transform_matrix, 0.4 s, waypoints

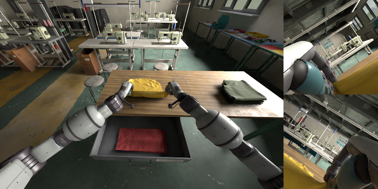R 747 -207 957, 63 11 -77, 76 13 64, 0, tips 18 52 152, 30 60 154, 3 60 154. L 748 89 960, 64 -14 -76, -74 16 -65, 0, tips 18 -53 150, 32 -64 153, 5 -69 155. Base. Head 0 45. Camera 184 0 1471, 71 0 -71, 0 -100 0
right matrix: -0.173 0.756 0.631 0.747 0.985 0.132 0.113 -0.207 0.002 0.641 -0.767 0.957; gripper: 0.000; thumb: 0.018 0.052 0.152; index: 0.030 0.060 0.154; middle: 0.003 0.060 0.154
left matrix: -0.215 -0.741 0.636 0.748 -0.977 0.162 -0.141 0.089 0.001 -0.652 -0.758 0.960; gripper: 0.000; thumb: 0.018 -0.053 0.150; index: 0.032 -0.064 0.153; middle: 0.005 -0.069 0.155
base: 0.000 0.000 0.000
head: 0.000 0.786

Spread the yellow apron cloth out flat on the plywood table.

right matrix: -0.176 0.740 0.649 0.698 0.984 0.132 0.116 -0.204 0.000 0.660 -0.752 0.901; thumb: 0.027 0.087 0.135; index: 0.028 0.038 0.142; middle: 0.007 0.048 0.147
left matrix: -0.193 -0.729 0.657 0.698 -0.981 0.142 -0.132 0.091 0.003 -0.670 -0.742 0.903; thumb: 0.026 -0.081 0.137; index: 0.029 -0.045 0.143; middle: 0.006 -0.056 0.148
